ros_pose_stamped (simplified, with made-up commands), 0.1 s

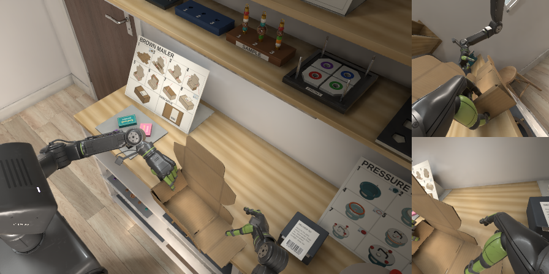R 506 -209 877, -17 76 -63, 98 9 -16, 96, tips 15 -12 123, 23 103 125, 6 106 126, -10 40 65, -22 39 59. L 451 81 844, 8 -37 -93, 3 93 -37, 24, tips 15 -18 124, 16 -68 125, 7 -46 62, -10 -42 60, -21 -40 55. Base. Camera 73 -474 1876, 47 46 -75, 70 -72 0
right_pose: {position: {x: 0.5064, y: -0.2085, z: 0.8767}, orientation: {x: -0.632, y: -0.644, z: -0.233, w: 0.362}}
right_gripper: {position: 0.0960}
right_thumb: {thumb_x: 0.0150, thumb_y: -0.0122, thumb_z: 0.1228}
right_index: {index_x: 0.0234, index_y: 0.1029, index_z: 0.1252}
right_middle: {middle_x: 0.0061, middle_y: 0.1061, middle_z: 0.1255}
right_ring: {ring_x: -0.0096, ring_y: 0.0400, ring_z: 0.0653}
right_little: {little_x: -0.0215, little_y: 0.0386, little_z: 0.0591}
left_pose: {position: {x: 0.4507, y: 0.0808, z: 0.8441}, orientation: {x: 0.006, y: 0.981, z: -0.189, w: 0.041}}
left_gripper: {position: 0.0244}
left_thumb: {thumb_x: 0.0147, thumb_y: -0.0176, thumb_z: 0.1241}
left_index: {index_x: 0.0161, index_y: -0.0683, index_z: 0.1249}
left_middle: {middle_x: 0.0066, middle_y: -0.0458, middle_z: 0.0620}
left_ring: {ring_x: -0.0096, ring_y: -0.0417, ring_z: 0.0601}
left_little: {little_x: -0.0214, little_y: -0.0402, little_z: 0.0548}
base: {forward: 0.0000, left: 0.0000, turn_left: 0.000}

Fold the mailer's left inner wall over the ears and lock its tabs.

right_pose: {position: {x: 0.5076, y: -0.2077, z: 0.8753}, orientation: {x: -0.633, y: -0.644, z: -0.233, w: 0.362}}
right_thumb: {thumb_x: 0.0151, thumb_y: -0.0108, thumb_z: 0.1234}
right_index: {index_x: 0.0234, index_y: 0.1046, index_z: 0.1247}
right_middle: {middle_x: 0.0061, middle_y: 0.1050, middle_z: 0.1256}
right_ring: {ring_x: -0.0097, ring_y: 0.0405, ring_z: 0.0657}
right_little: {little_x: -0.0211, little_y: 0.0383, little_z: 0.0586}
left_pose: {position: {x: 0.4491, y: 0.0803, z: 0.8252}, orientation: {x: 0.005, y: 0.981, z: -0.192, w: 0.029}}
left_gripper: {position: 0.0094}
left_thumb: {thumb_x: 0.0157, thumb_y: -0.0274, thumb_z: 0.1231}
left_index: {index_x: 0.0154, index_y: -0.0672, index_z: 0.1246}
left_middle: {middle_x: 0.0065, middle_y: -0.0438, middle_z: 0.0683}
left_little: {little_x: -0.0208, little_y: -0.0401, little_z: 0.0541}
